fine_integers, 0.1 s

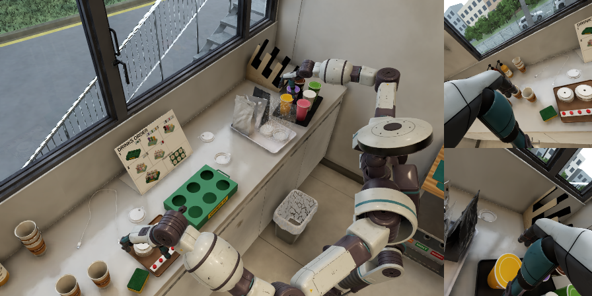R 523 -870 190, -1 0 -100, 72 -70 -1, 116, tips 21 -10 153, 30 126 155, 6 127 155. L 841 538 421, 0 0 -100, -100 0 0, 119, tips 22 14 152, 30 -130 154, 6 -130 154. Base. Camera 431 1090 1579, 18 -68 -71, -96 -27 1
52269,-87024,19014,-28854,-12193,151,11630,2123,-1032,15289,2997,12608,15477,579,12667,15452,84135,53753,42094,22165,-22214,-30,11900,2151,1364,15191,2991,-12959,15360,582,-13011,15448,0,0,0

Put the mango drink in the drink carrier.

52329,-86956,17314,-28930,-12190,179,11612,2140,-1044,15310,2992,12627,15481,575,12668,15448,84111,53788,42112,22161,-22214,-24,11900,2151,1364,15191,2991,-12959,15360,582,-13010,15449,-5,-9,1
